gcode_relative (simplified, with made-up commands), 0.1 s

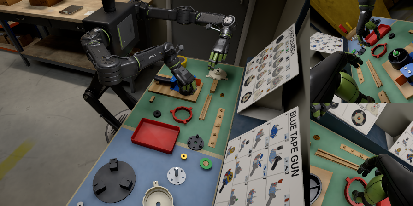R 508 -177 126, 0 0 -100, 97 -25 0, 41, tips 15 19 124, 24 75 125, 7 75 125, -10 41 66, -22 39 59. L 599 14 169, -2 -26 -97, 10 96 -26, 83, tips 14 2 124, 24 -96 125, 6 -96 126, -10 -40 66, -22 -39 60. Base. Camera 712 -921 799, -33 63 -70, 92 40 -7

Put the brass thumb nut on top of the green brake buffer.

T1 G91 G1 X6.3 Y-22.0 Z0.0 A0.0 B0.1 C2.8 S40.5
